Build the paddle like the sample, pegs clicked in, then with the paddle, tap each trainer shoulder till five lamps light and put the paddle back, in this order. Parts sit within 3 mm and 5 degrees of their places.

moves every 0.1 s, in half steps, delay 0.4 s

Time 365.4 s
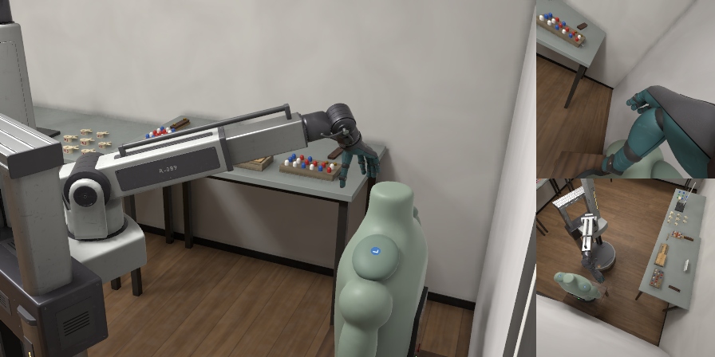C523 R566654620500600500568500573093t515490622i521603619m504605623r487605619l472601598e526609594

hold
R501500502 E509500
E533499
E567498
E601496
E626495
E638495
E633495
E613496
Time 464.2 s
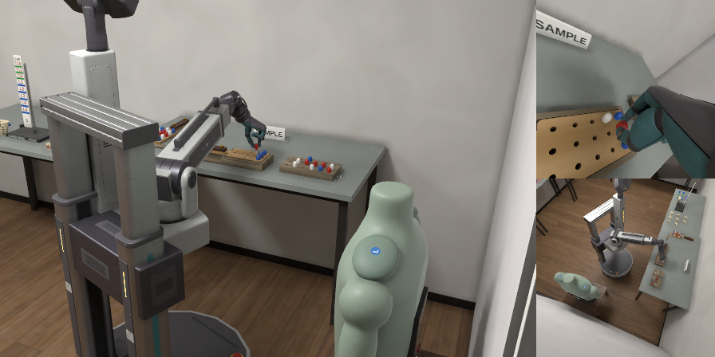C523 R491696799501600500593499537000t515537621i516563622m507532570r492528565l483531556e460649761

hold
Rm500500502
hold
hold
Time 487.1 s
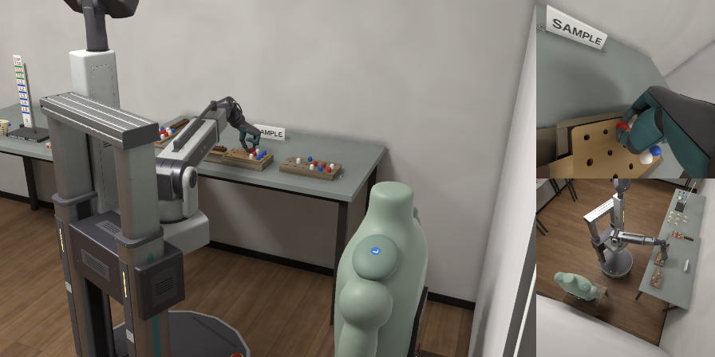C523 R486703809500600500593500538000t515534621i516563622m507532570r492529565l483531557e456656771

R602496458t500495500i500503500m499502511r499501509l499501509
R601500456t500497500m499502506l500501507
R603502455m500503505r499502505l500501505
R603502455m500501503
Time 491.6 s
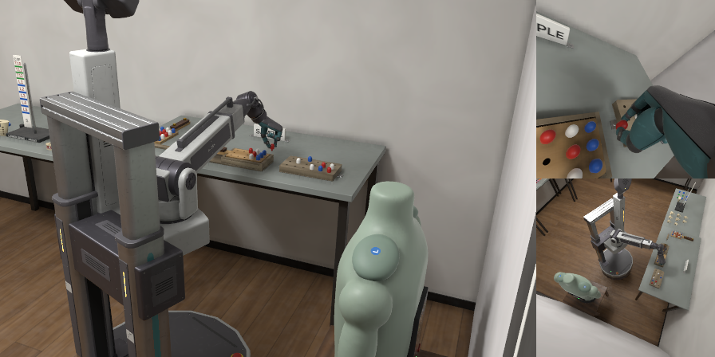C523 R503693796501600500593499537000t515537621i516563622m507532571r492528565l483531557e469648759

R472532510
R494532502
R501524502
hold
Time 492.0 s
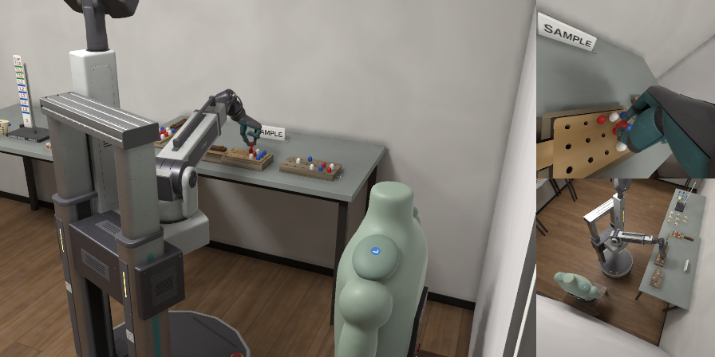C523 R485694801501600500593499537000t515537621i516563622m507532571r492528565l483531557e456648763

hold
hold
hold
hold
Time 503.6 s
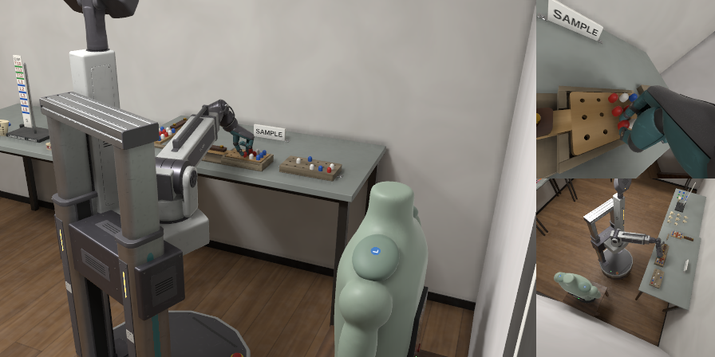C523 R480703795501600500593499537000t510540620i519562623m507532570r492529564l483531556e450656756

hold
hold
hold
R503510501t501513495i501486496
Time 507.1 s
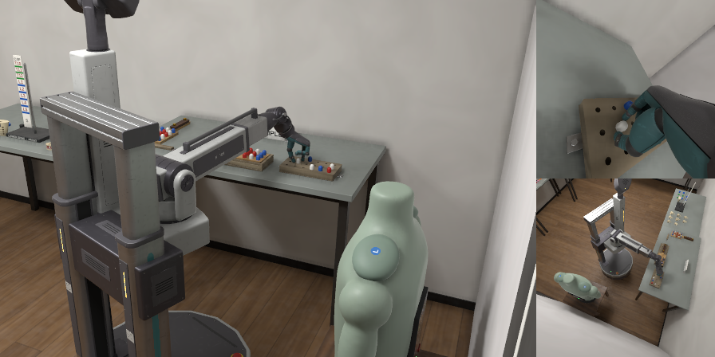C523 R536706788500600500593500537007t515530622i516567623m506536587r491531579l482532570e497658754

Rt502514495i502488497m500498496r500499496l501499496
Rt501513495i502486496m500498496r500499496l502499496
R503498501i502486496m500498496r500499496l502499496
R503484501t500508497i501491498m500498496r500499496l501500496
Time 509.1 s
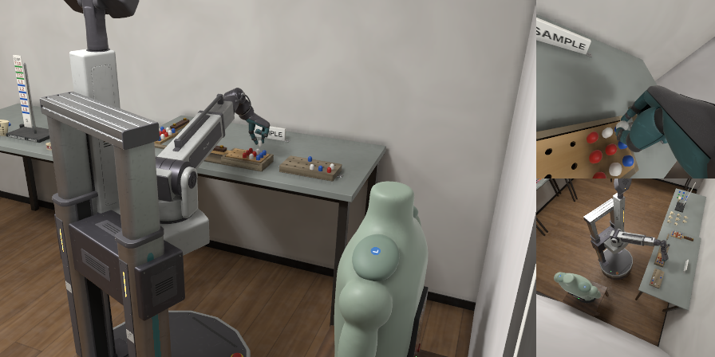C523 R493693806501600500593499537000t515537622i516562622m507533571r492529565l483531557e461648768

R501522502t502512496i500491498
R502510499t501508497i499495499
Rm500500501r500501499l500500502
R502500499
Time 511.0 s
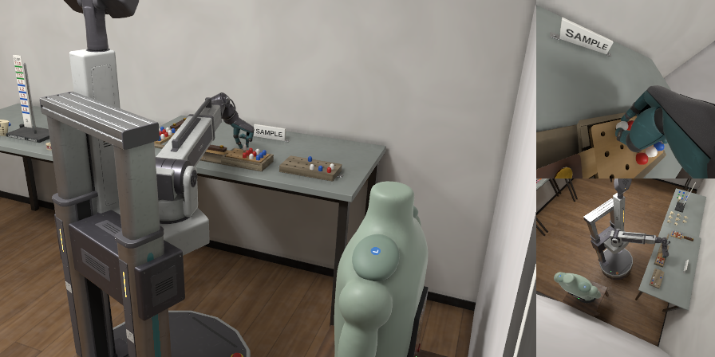C523 R479701812500600500593500537000t515536622i516562622m507532572r492529564l483531557e450654774

Rt501510496i501491498m500500499r499500499l501500501
Rt502512496i502490498
R503504501t502516494i502486496
R500506500t503524489i504478492
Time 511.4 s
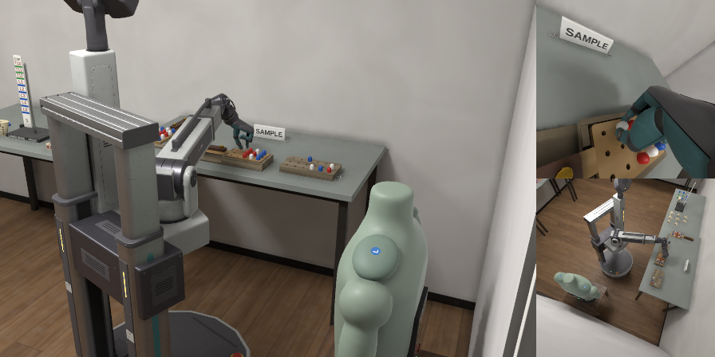C523 R479702812500600500593500537000t515536622i516562622m507532572r492529565l483531558e450655773

R500510500t503526488i504474491m500500499r500500498
R500512500l501500500
R502514499t505524488i502474490
R502516499i501476491m500500499
R504518498498500501500t507522490i501478492
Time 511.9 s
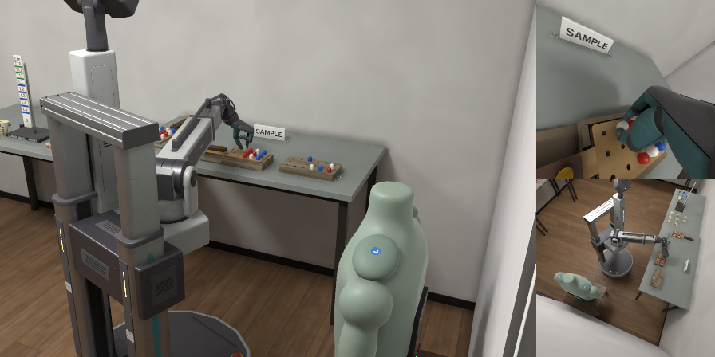C523 R479702812500600500593500537000t515537622i517562622m507532572r492529565l483531558e450655774

R504520498t507522490i501476492
R504520498i503474491
R502516499t506523489i502473490
Rt506521490i498479492
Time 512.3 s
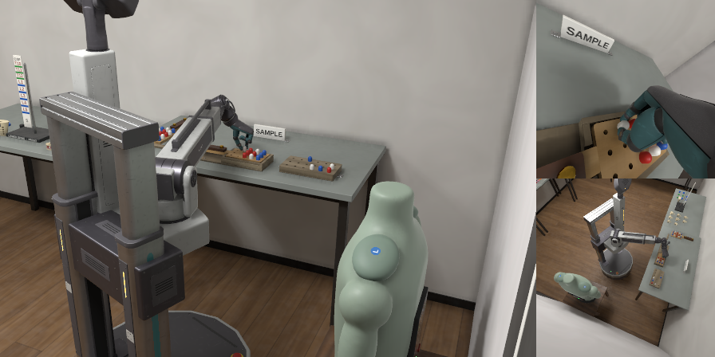C523 R479703812500600501593500537000t513538621i518562622m507532571r492529564l483530557e450656774

Rt506519492i502481494
Rt506517493i503483495
Rt504513495i502487496
R505510496t501505499i499496499r500500499l500501500
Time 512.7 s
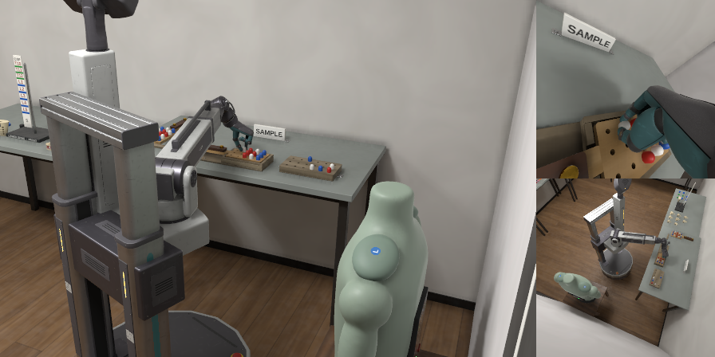C523 R478704812500600500593500538000t512538621i517560622m507532570r492529564l483530557e450657774

R505506496t499500500i499501500r500500501l501500500
R505502496t499500500i499501500r500500501l500499500
R507496495t500499500i499501500r499500500l500499500
R507476495r500500499
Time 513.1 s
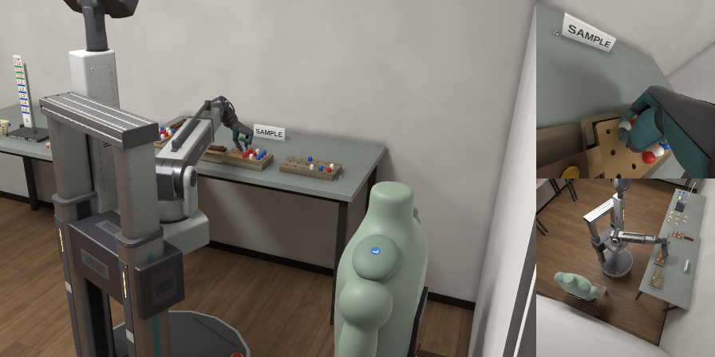C523 R478704812500600500593500538000t512538621i517561622m507532570r492529564l483530557e450657774

R512456493t499498499i499502500
R540456477t501493500i499506501m500500504r500500503l500501504
R573470461t502492501m500501507r499501507l500501505
R594486450m500500509r499501505l500501510
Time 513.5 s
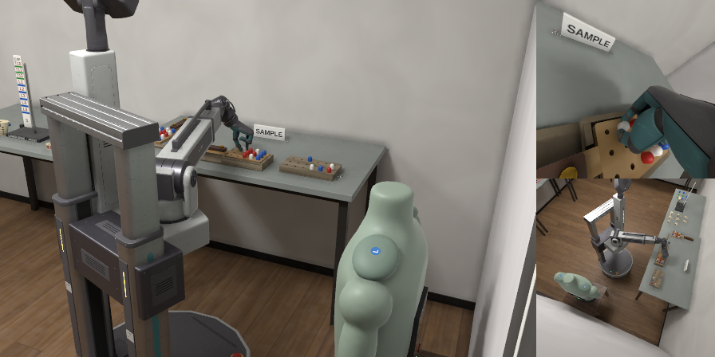C523 R479703812500600500593500537000t512535621i516563622m507532570r492529565l482530557e450656774

R601496445t502497501i500501500m500502509r500500503l500501506
R602500443m500502506r500501503
R601502445m500503505r500501503l501501502
R601500445m500501503r500501503l500501502
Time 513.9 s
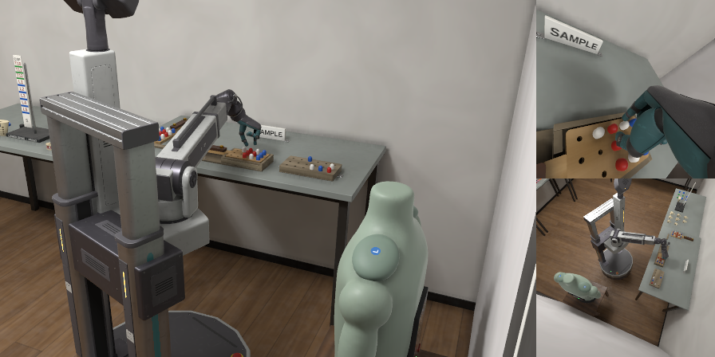C523 R489696806500600500593501537007t513528622i515568623m507533575r492529570l482531561e456650770

R603502445m500501503r500501503l500501502
R602500443m500501503r499501503l500501502
R602500443l500501504
R601500445
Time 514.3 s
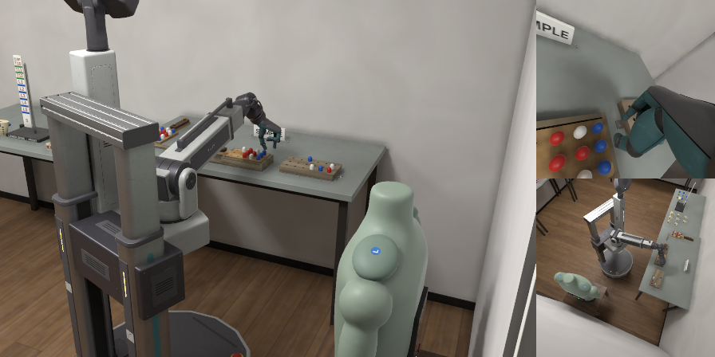C523 R509696795499600500593501538011t514526622i515569623m507535584r492530574l482531566e473650760

R601502445r500500501l500500501
R601502445l501500501
R601500445
R599500446
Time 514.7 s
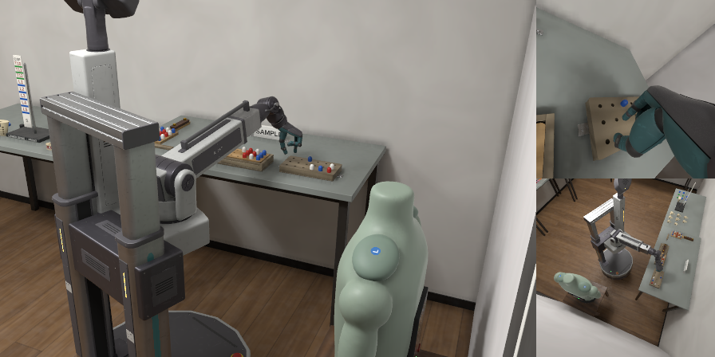C523 R530696783499600500593501538011t514526622i515569623m507536587r491532578l482532569e490650751

R595502448
R576516458
R553530472
R526540485
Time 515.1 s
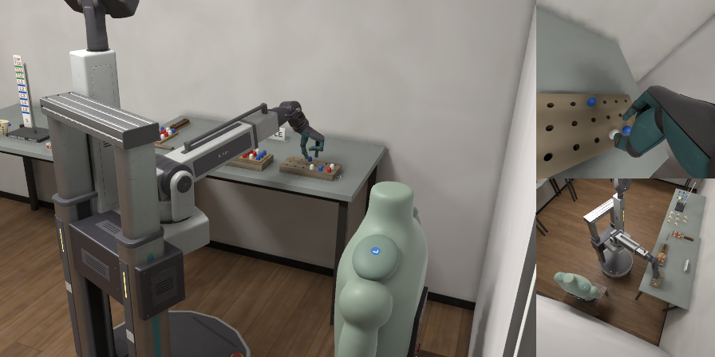C523 R551696772499600500593501538011t515526622i515569623m507536587r491532579l482532570e508650742

R508542494
R502534499
R500522500
R500510500
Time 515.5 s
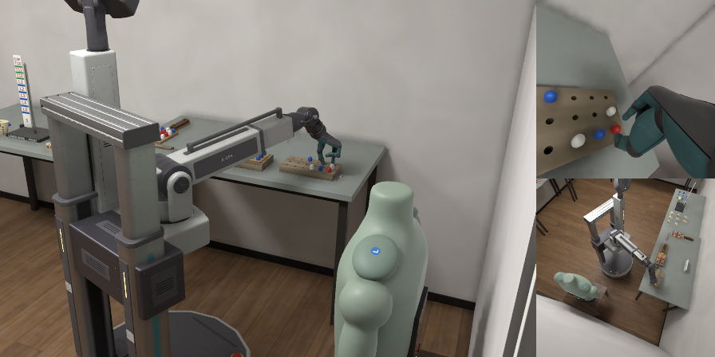C523 R565700764499600500593501537011t515526622i515569623m507536587r491532579l482532570e522652735

hold
hold
hold
R501500502t500504500i500497500
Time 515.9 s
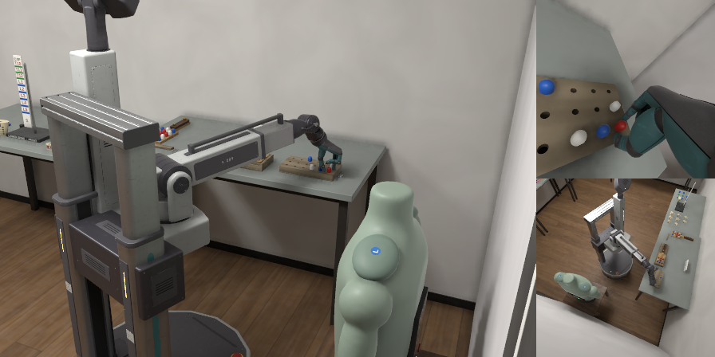C523 R565706764499600500593501537011t515526622i515569623m507536587r491532579l482532570e522658735

R501498502t501506500i501494500
R501498502i501491499
Rt500505500i500496500
Rt500505500i501496499
Rt500501500i500499500
Rt501506497i501492498m500500498r500499498l500500499
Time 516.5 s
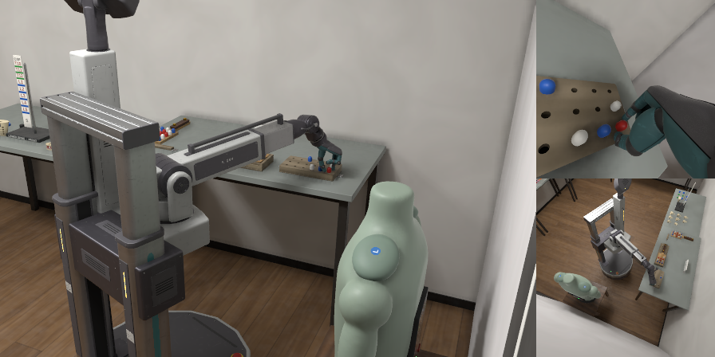C523 R565706764500600500593501537007t515530622i515566623m507536587r491532579l482532570e522658735

Rt501512495i502486496m500498496r500499496l501499497
Rt502516493i503483495m500498496l502499496
R500498500m500498496r500499496l502499496
R500484500t502515494m500498496r500499496l502499496
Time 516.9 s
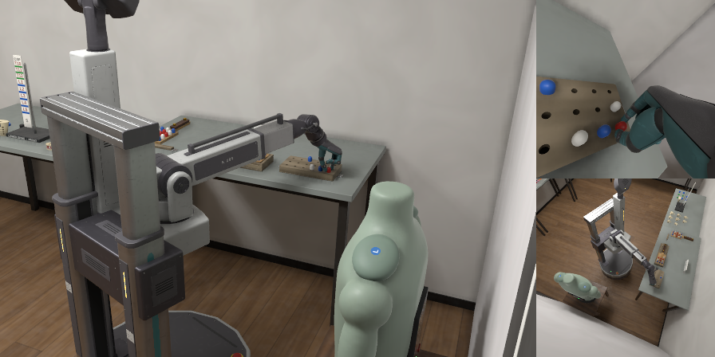C523 R565706764500600500593501537001t515533623i516562622m507536587r491532579l482532570e522658735

R501468502m500498496r500499496l501499496
R493446505t502514495i502483495m500499496r500499496l501499496
R479436511m500499496r500499496l501500497
R445452525m500499496r500499496l500500497
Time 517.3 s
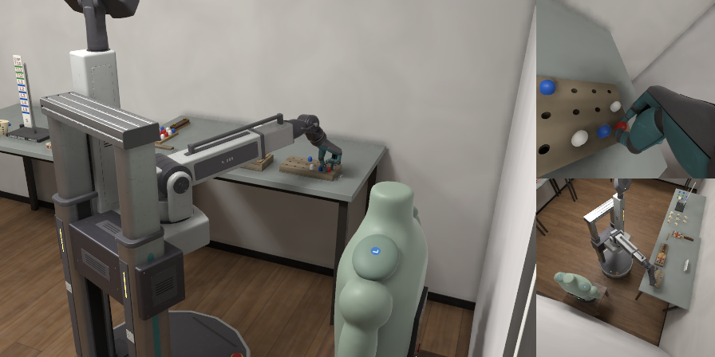C523 R565706764500600500593501537000t515534621i517560622m507534583r491531575l483531566e522658735

R415480540t502516494i502486496m500499496r500499496
R398496546m500499496r500499496l500500498
R397502549i502488496m500500497r500500496l500501499
R397502549
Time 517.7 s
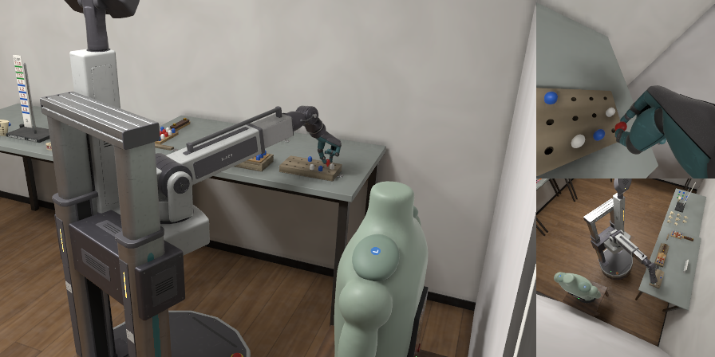C523 R563696765500600500593500537000t515533622i516559622m507532577r491529571l484530561e520650736

R399500548i502486496m500501498r500500497l500501499
R399500548
R399500548i503484495m500501498r500500497
R399500548
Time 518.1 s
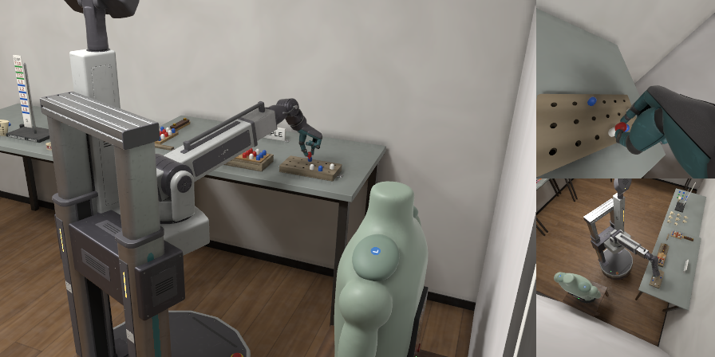C523 R544693774500600500593500537000t515533622i516559622m507531573r492528567l483530558e503648742

R399500548
R399500548
R398500546
R398500546
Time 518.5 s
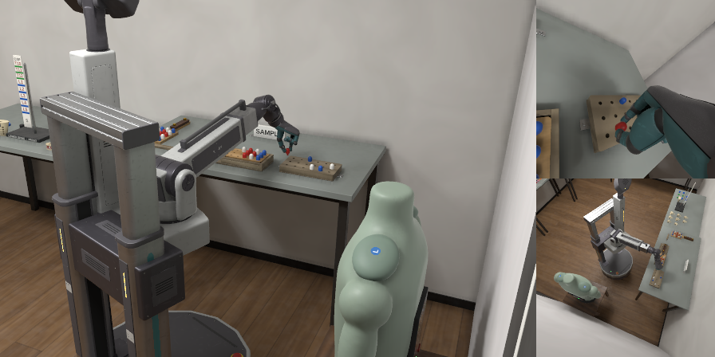C523 R520693785500600500593500537000t515534622i517559622m507533570r492528565l483531556e480648752

R401500547
R404500546
R414504542t503516494i501485495
R442518528
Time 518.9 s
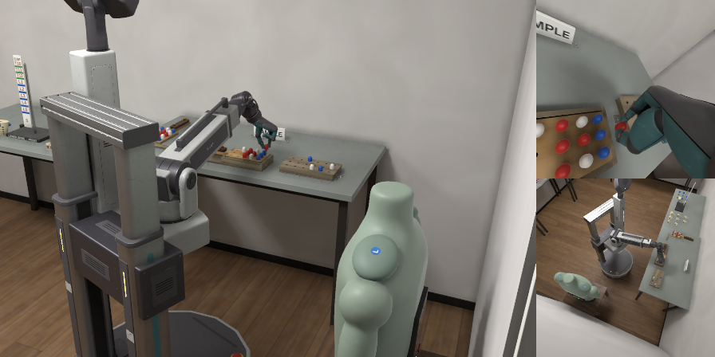C523 R498693795500600500593500537000t515534622i517559622m507533570r492528564l483531556e462648760

R471532514
R491534504
R500524500
hold
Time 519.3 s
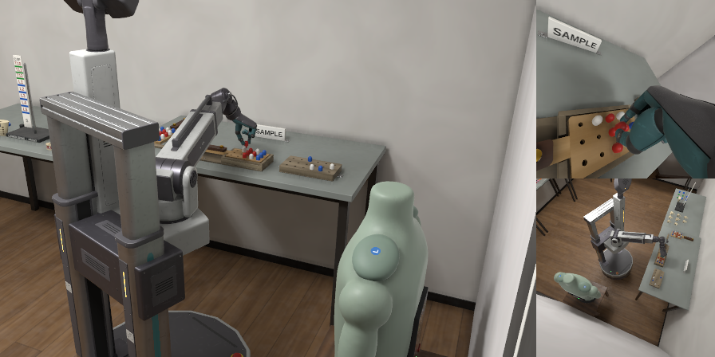C523 R480694803500600500593500537000t515534622i517559622m507533570r492528564l483531556e450648766

hold
hold
hold
hold
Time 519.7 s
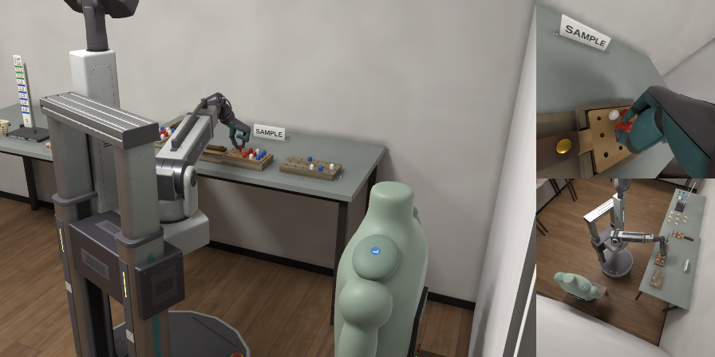C523 R476699805500600500593500537000t516534622i516559622m507533570r492528564l483531556e447653767

hold
R505504496
R507506495
R505506496
R504504498
R502506499
R502506499
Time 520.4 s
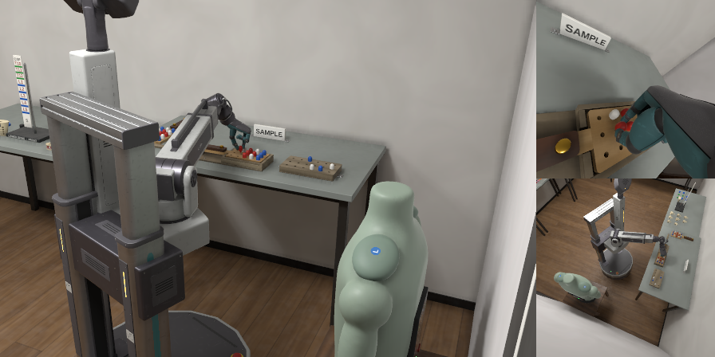C523 R476700805500600500593500537000t516534622i516559622m507533570r492528564l483531556e448653767

R502506499
R503506501
R503506501
hold
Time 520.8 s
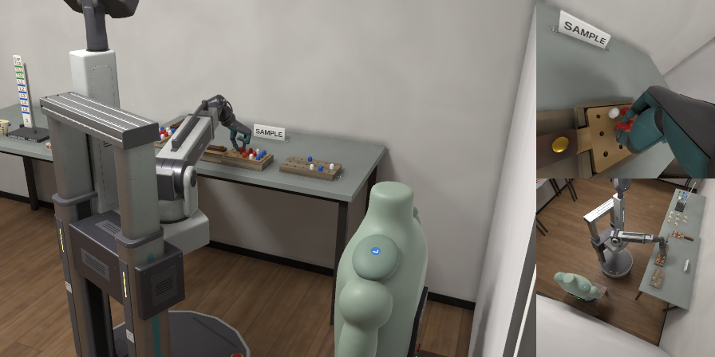C523 R477701804500600500593500537000t516534622i516559622m507533570r492528564l483531556e448654766

hold
R502508499t503518493i503482494l501500501
R502512499t504524489i504476491
R502514499t504525489i505475490
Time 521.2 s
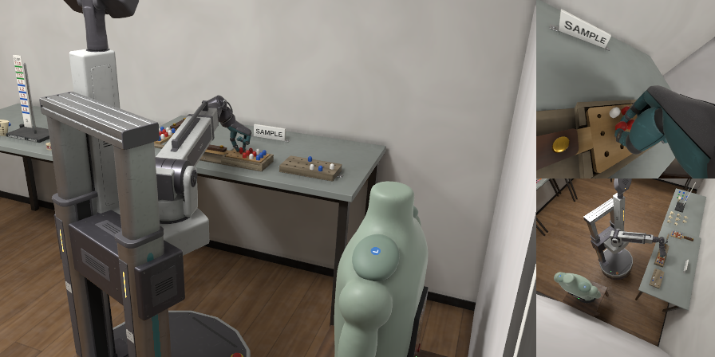C523 R477702804500600500593500537000t516534622i516559622m507533570r492528564l483531556e448655766

R502516499500500500500
R502518499
R502520499
R504522498t503524489
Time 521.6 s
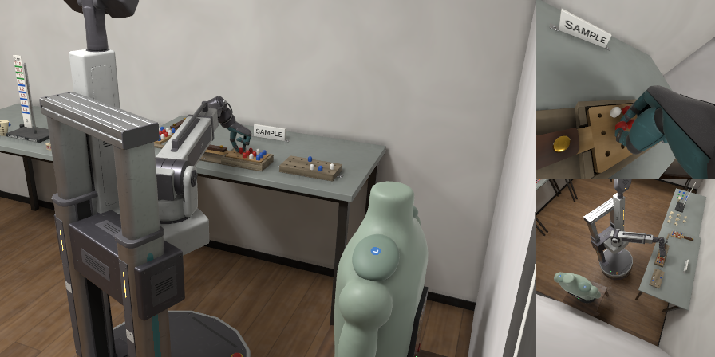C523 R477702804500600500593500537000t516535621i517560622m507533570r492528564l483531556e448655766

R504524498
R502524499
hold
hold
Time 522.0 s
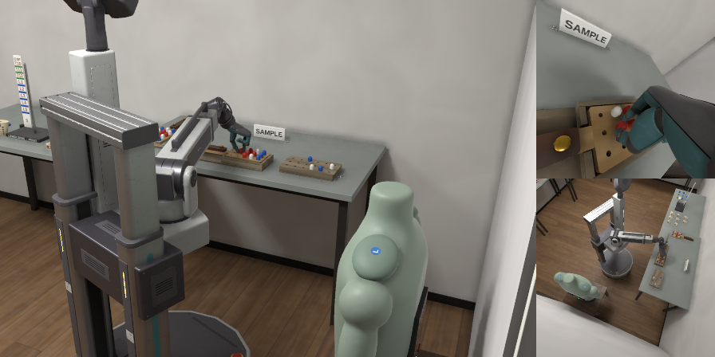C523 R476703804500600501593499537000t516535621i516559622m507533570r492528564l483531556e448656766

R502514499t502518492i503480493
R502508499t501506498i501493498r500500499
R502504499t500499500i500501500r500500501l500500501
R502498499r499500500l500500499
R502478499r500500499l500500499
R509458496t500499500i500501500r500500499l501500500
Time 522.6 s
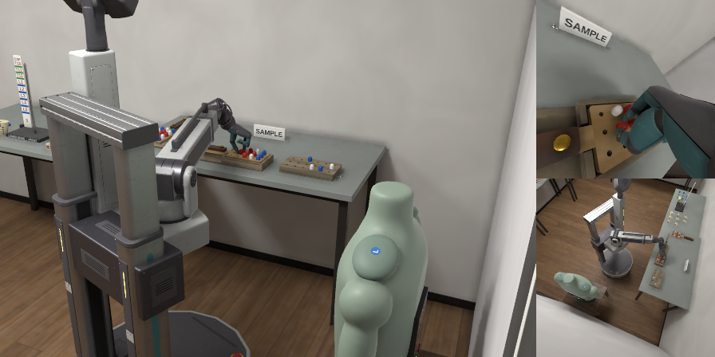C523 R477704804500600500593500537000t516535621i516560622m507533570r492528564l483531556e448657766

R538456482t500498500i499502501l500500501
R569470469t500494500i499506501m500500503r500500503l500500502
R590486461t500495501i499506501m500501510r500501506l500500508
R597496458m500501507l500500510
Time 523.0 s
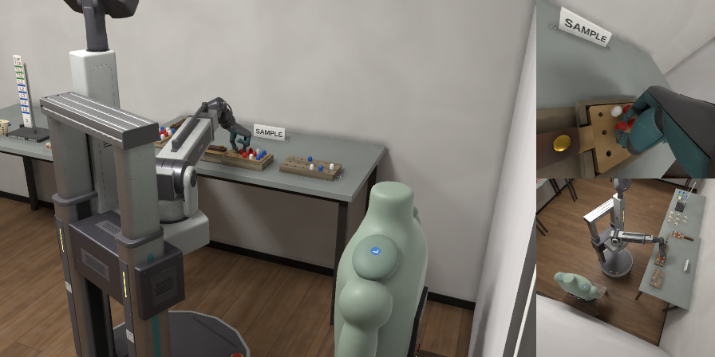C523 R477702804500600500593500537000t515533621i516562622m507533570r492528565l483531555e448656766

R598500455t500498501m499502510r500502508l500499508
R600500454m499502507r499502506l499501507
R600500454m500502507r499502504l500501505
R600500454m500501503r500501503l500502504
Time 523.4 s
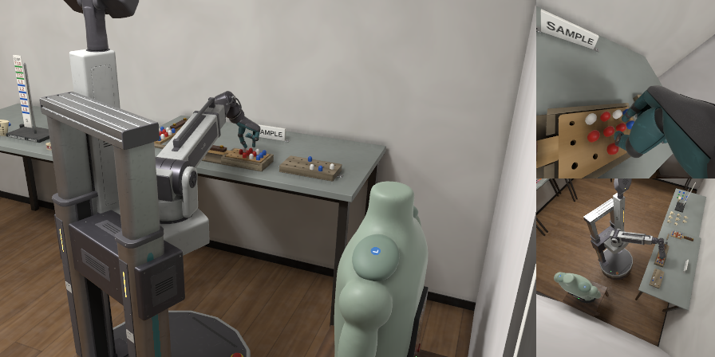C523 R488696799500600500593500537006t515528621i515567623m507533574r492529568l483531558e457650762

R598502455m500501502
R598502455
R598500455m500501501
R598500455l500500501
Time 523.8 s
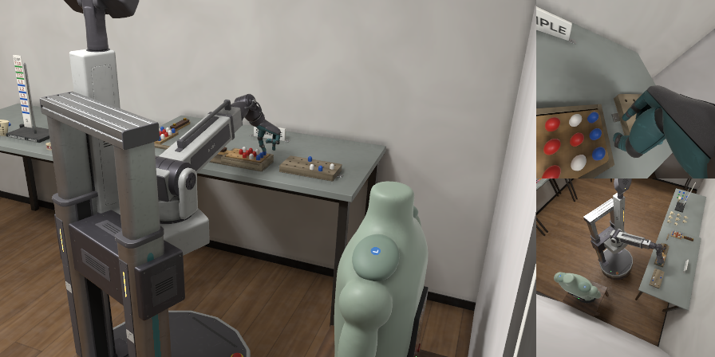C523 R509696790499600500593501538010t515526622i515568623m506535584r491531576l482531568e474650754

R597500458
R590504461
R568518470
R542534481
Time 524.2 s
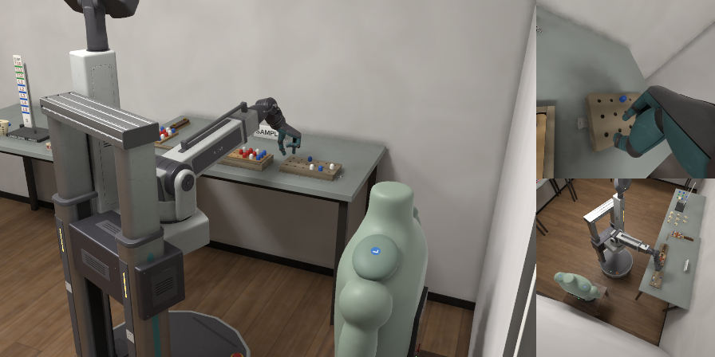C523 R529696780499600500593501538011t515526622i515568623m506536586r492531578l482532570e491650747

R520540492
R507540497
R500530500
R498520501
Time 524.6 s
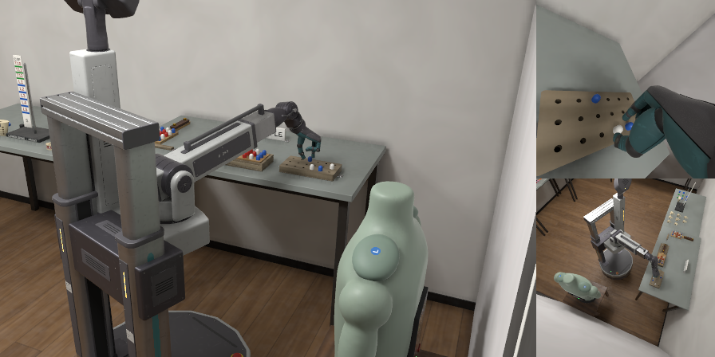C523 R546697773499600500593501538011t515526622i515568623m506536587r492531578l482532570e506651741

R500510500
hold
hold
hold
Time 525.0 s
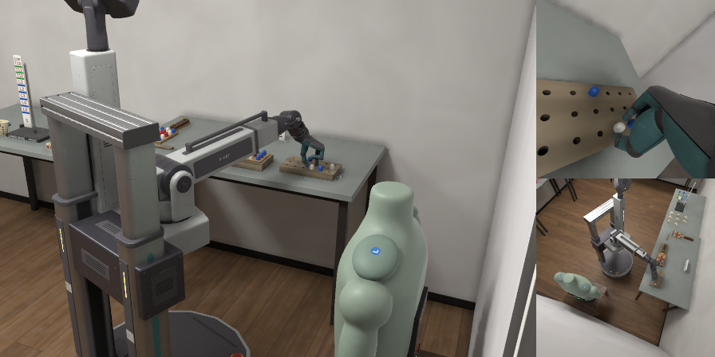C523 R549705771500600500593500537011t515526622i515568623m506536587r492531578l482532570e508657740

R501498502t500504500i501495500
Rt500508500i501494499
Rt500505500i501494499
R502500499t500505500i500498500
Rt500505500i500498500
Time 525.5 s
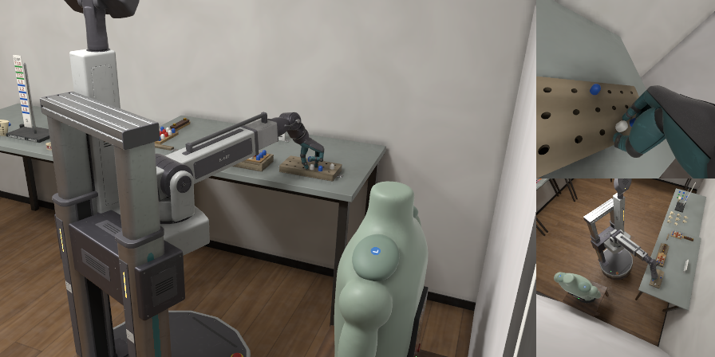C523 R549706771500600500593500537010t515527622i515567623m506536587r492531578l482532570e507658740

Rt500501499i500501500
Rt500505498i500498500m500499499r500500498l500500499
Rt501510495i501493498m500498496r500499496l501499496
Rt500505498i500497499l502499496
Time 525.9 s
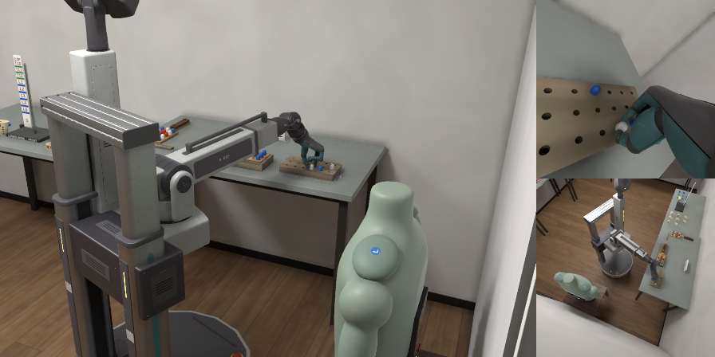C523 R549706772500600500593500537002t515533622i516563622m506536587r492531578l482532570e507658740

R502498499t500507499i501493499m500498496r500499496l502499496
R502486499m500498496r500499496l501499496
R500470500i501492498m500499496r500499496l501499496
R494448502t501509497i501491498m500499496r500499496l501500496
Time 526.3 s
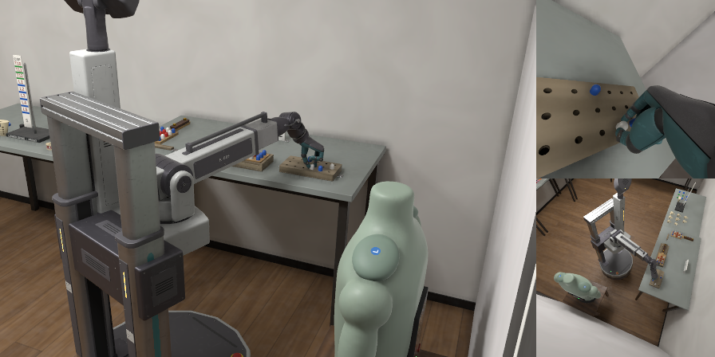C523 R549706771500600500593500537000t515536621i516563622m506535584r492531576l482532568e507658740

R483438507t501510497m501499496r500499496l501500497
R453452517m501499496r500499496l501500497
R421478528t501511496i501489497m500499496r500499496l500500498
R402494534t501511496i502488497m500499496r500499496l500500498
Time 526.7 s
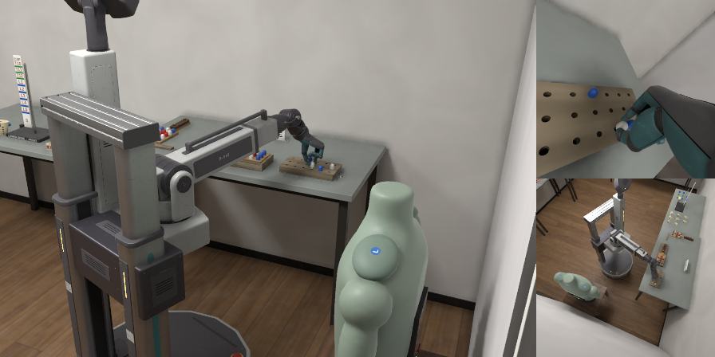C523 R549702771500600500593500537000t515536622i516562622m506533579r492530572l483530563e507656740

R398500536t501513495i502486496m500500496r500500496
R398500536t502515494i503485496l500501499
R398502536t502516494i503484496m500501497
R400500535t502517493i502483495r499500497
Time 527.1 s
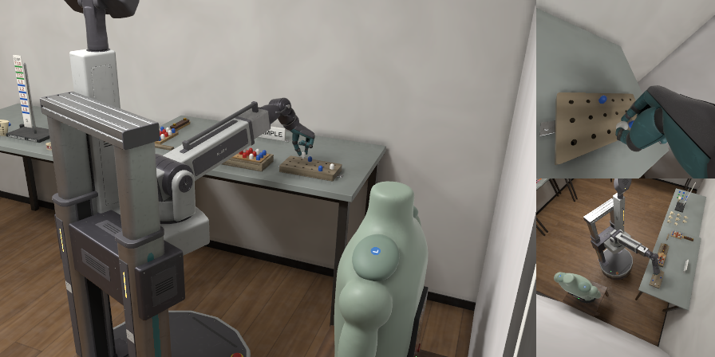C523 R537693776500600500593500537000t515536622i516562622m507532574r492528568l484530559e499648742

R400500535m500500499
R400500537
R400502537
R400502535
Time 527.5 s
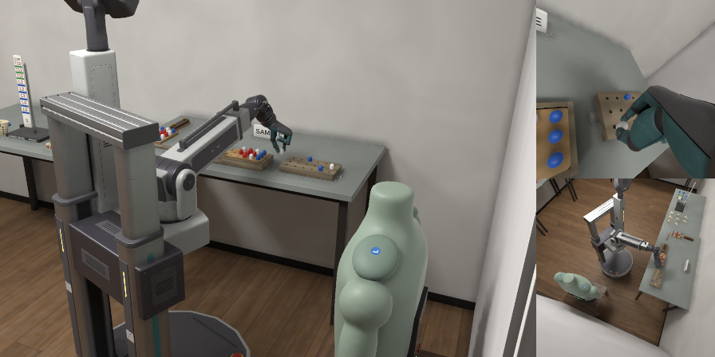C523 R515693783501600500593500537000t515537622i517562622m507533570r492529565l483531557e481648747

R400500535
R405502533
R417506530
R447520519
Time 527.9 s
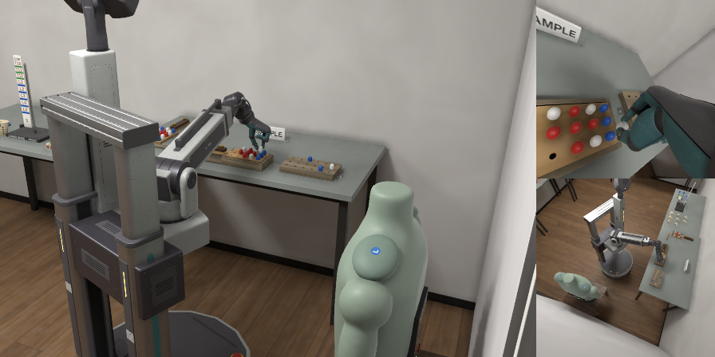C523 R494693790501600500593499537000t515537622i516562622m507533570r492528564l483531557e463648753

R478532509
R496530502
R500522500t503512496i502489497
Rt502507498i501493499
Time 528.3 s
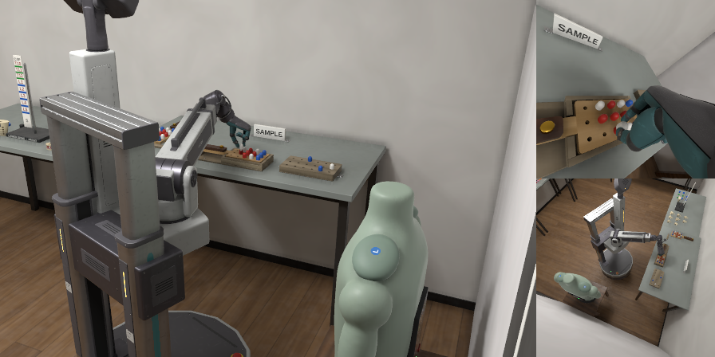C523 R475694797501600500593499537000t515537622i516562622m507533570r492528564l483531557e447649758

Rm500500501r500501499l501500502
R504500500m500500502
hold
hold
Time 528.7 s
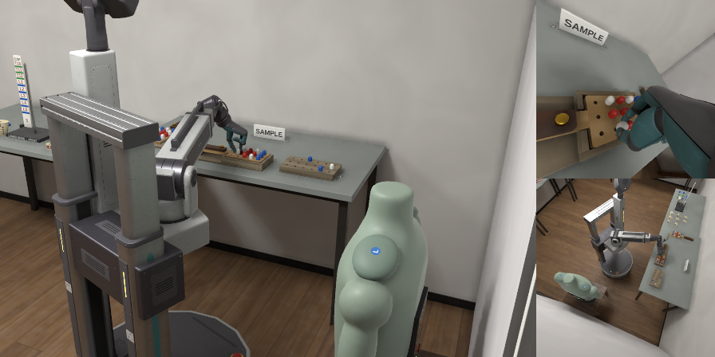C523 R473700797500600500593500537000t515536622i516562622m507533570r492528564l483531557e444653759

R502500499
hold
hold
hold
hold
